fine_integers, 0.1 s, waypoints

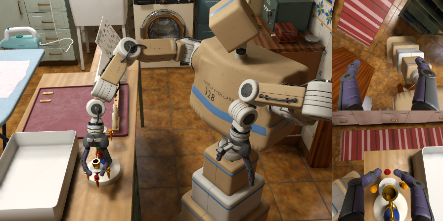R 602 -129 964, 33 38 -86, 75 -66 0, 28, tips 0 -22 146, 0 22 147. L 260 229 1040, 0 0 -100, 0 -100 0, 126, tips 0 75 146, 0 -74 147. Base. Camera 957 760 1894, -50 -64 -58, -79 62 -1
60174,-12894,96354,-25865,-11714,-7012,2759,0,-2237,14616,0,2182,14682,26047,22878,104039,31388,12,-21,12610,0,7457,14601,0,-7409,14653,0,0,0

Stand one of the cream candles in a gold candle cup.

60059,-12861,101310,-25942,-11630,-6928,3104,0,-2413,14616,0,2363,14681,26021,22962,104030,31389,12,1,12610,0,7458,14600,0,-7410,14652,26,40,-12
